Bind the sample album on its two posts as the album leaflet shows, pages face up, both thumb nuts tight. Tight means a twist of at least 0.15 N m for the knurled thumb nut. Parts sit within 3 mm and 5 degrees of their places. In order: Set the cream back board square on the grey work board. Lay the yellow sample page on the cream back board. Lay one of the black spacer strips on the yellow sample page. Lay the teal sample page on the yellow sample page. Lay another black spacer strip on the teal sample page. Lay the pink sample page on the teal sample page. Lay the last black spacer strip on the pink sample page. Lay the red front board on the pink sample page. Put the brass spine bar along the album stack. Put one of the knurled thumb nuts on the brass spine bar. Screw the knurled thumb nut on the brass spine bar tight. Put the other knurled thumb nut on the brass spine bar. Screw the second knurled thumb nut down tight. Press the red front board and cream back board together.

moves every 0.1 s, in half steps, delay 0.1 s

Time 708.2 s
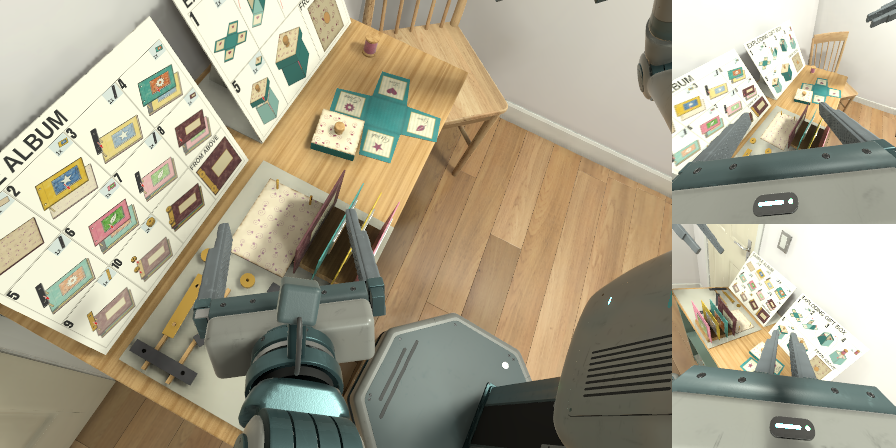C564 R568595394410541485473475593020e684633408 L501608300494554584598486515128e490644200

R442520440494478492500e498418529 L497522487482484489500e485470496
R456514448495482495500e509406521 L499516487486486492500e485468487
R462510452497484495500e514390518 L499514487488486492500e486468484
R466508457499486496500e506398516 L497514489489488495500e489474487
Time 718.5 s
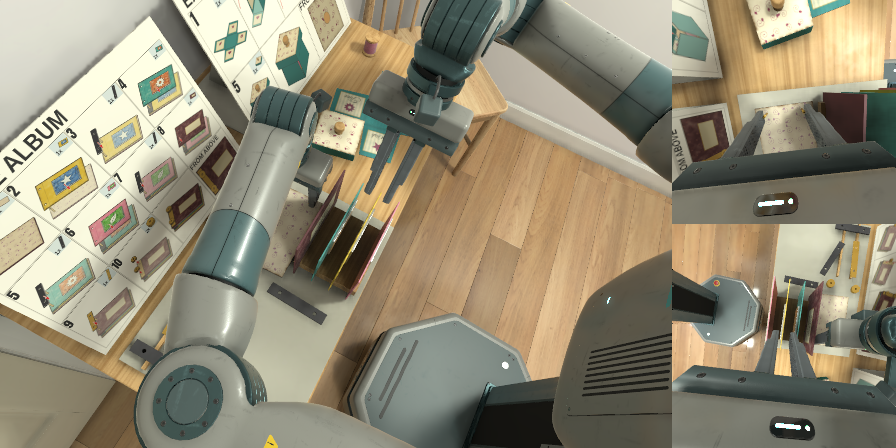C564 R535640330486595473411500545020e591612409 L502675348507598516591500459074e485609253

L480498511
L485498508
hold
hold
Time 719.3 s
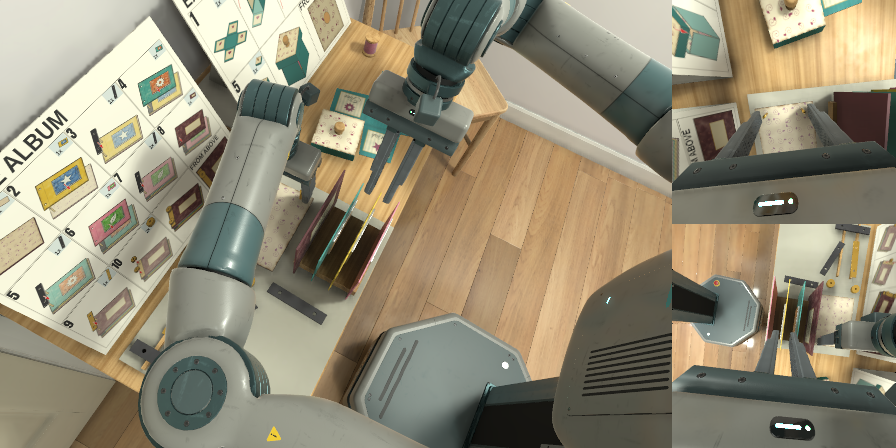C564 R535640330486595473411500545020e591612409 L498675351507598516591500459088e486609255

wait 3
R501510498
R499524496
R499542496
R499552496499498502500
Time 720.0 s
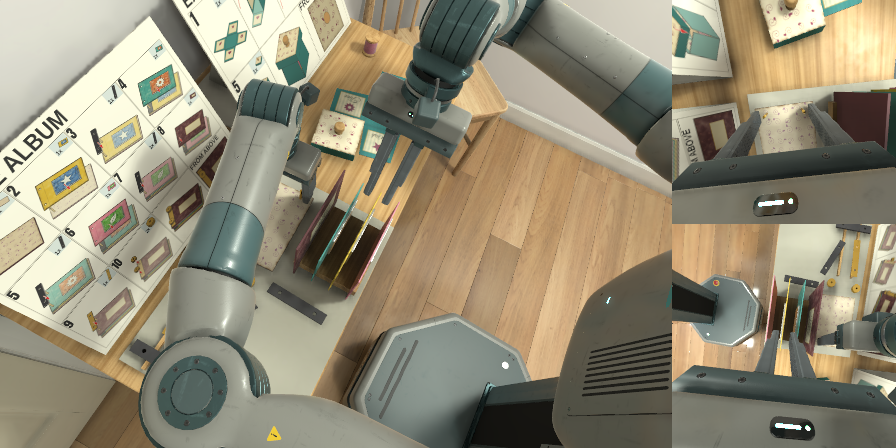C564 R535642330486595473411500545020e591613409 L498675351507598516591500459088e486609255

R501554498
R501548498
R501536496500500500500
R501526496
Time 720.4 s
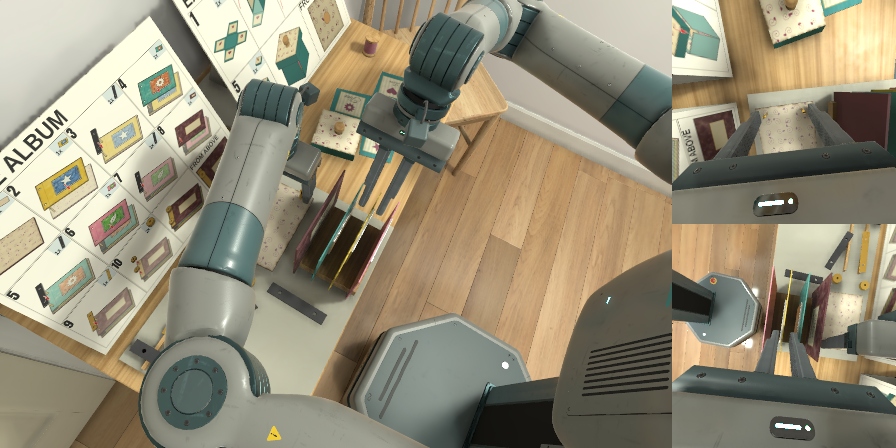C564 R535651330486595472410500544020e594619408 L498675351507598516591500459088e486609255

hold
hold
R501500498
R501500498500500500480
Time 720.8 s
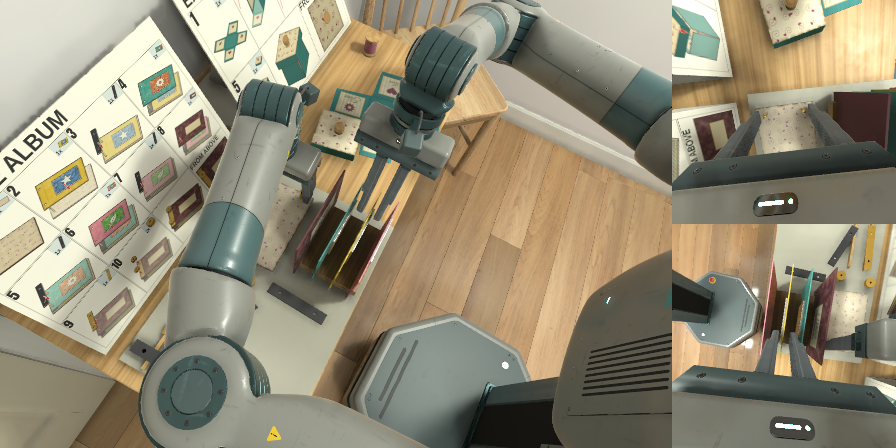C564 R535654330486595472411500545020e595622408 L498675351507598516591500459088e486609255

hold
hold
hold
hold
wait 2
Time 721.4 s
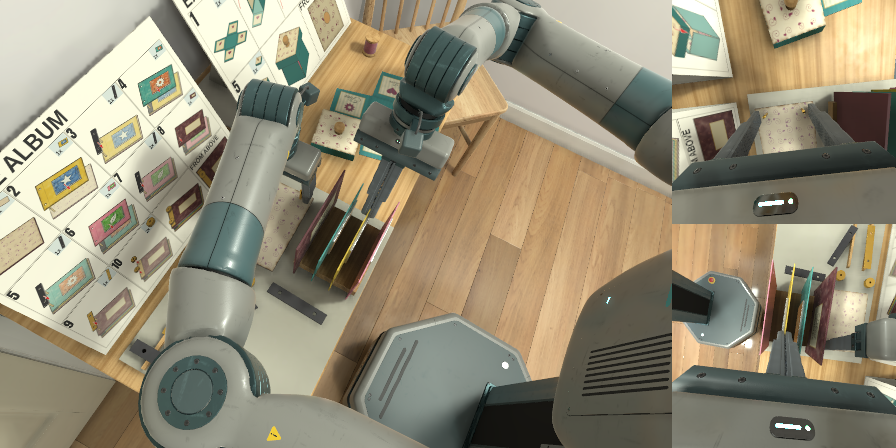C564 R534655330486595472411500545001e595622408 L498675351507598516591500459088e486609255

hold
R501498496
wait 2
L501486498
L502470494
L502444486501500502500
L501422473
L502406457501500504500
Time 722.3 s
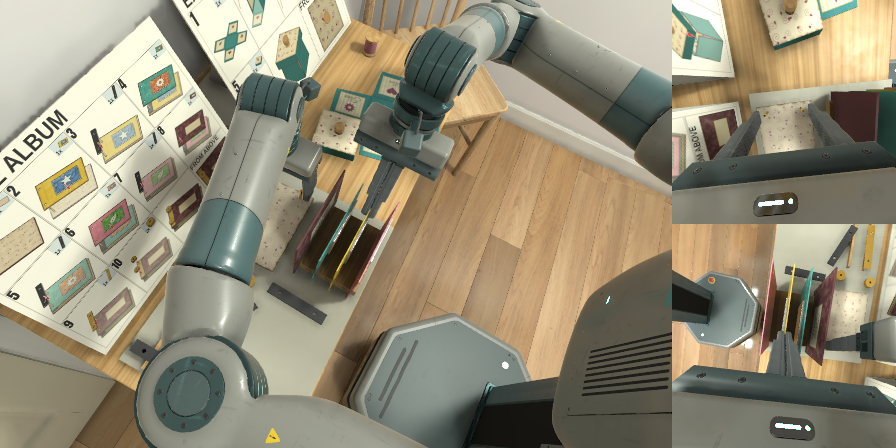C564 R534655330486595472411500545001e595622408 L498670350507598516591500459088e485606254

L503398445501500504500
L504396435500500506500
L504400428500498506500
L505414416500498506500
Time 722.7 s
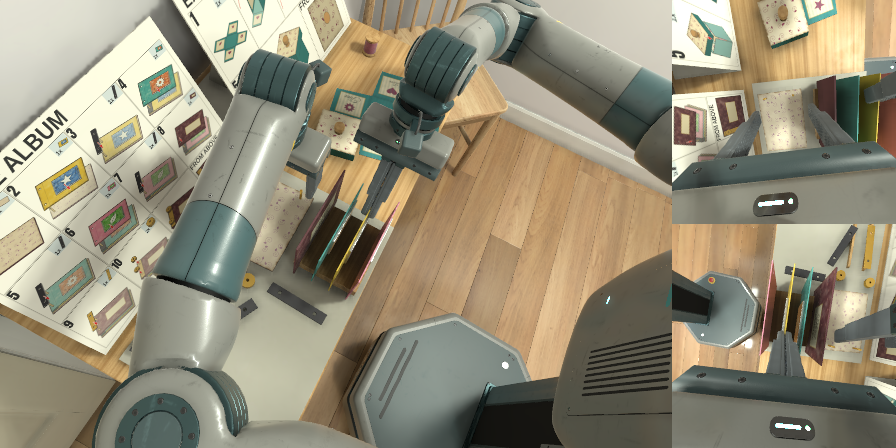C564 R534655330486595472411500545001e595622408 L499653342504598517591504459088e481596247

L506430406500498506500e481456422
L506448391500500506500e482464410
L506462383500500506500
L507476379501500504500
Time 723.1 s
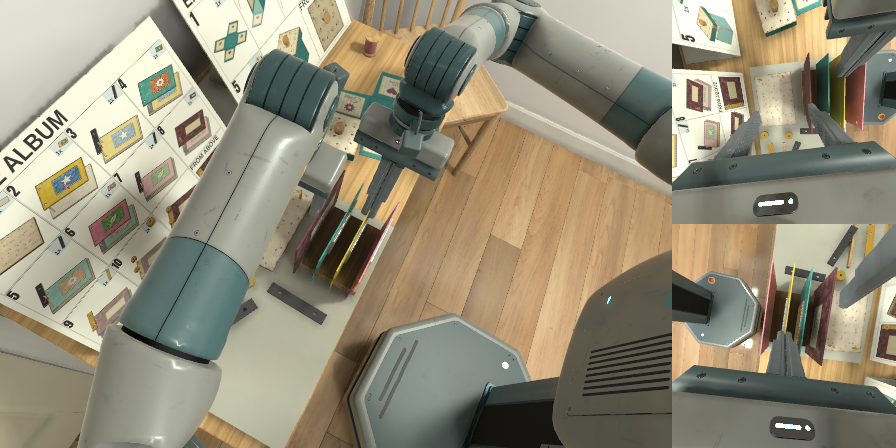C564 R534655330486595472411500545001e595622408 L499640326499598518591509460088e478587233

L506490381501498504500
L507514388499498504500
L507540394498498506500
L507562402498500506500
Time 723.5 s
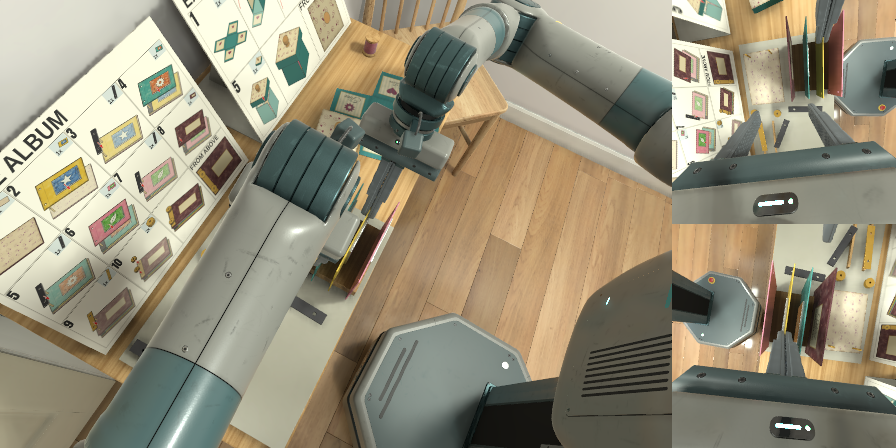C564 R534655330486595472411500545001e595622408 L500638305495598520591513461088e476586213

L507574410500500506500
L506574427
L505568445
L503552468499498502500
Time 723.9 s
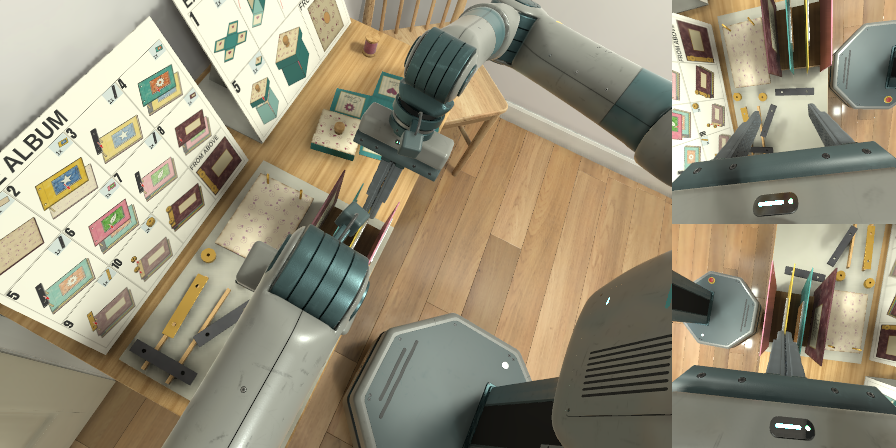C564 R534655330486595472411500545001e595622408 L501650289491598520591516461088e477594197

L502536484
hold
L502506499
hold
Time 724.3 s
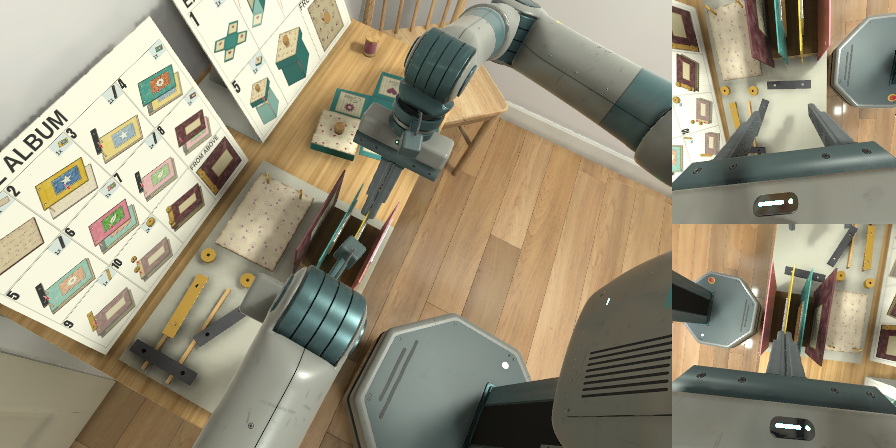C564 R534655330486595472411500545001e595622408 L502657285490598520591517462088e478599193

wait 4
L502498501
hold
L501498502
hold
hold
